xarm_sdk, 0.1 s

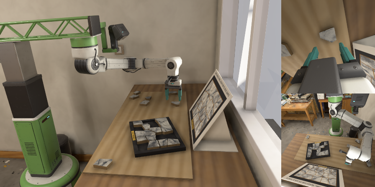R 799 175 70, 0 0 -100, 98 -22 0, 72. Base. Camera 809 -1149 605, -16 92 -35, 99 14 -7
arm.set_servo_cartesian([798.6, 175.4, 69.6, -179.8, 0.0, 77.5])
arm.set_gripper_position(649)
base.move(0.0, 0.0, 0.0)

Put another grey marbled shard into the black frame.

arm.set_servo_cartesian([807.8, 201.1, 67.4, -179.9, 0.1, 81.5])
base.move(0.2, -0.1, 0.0)
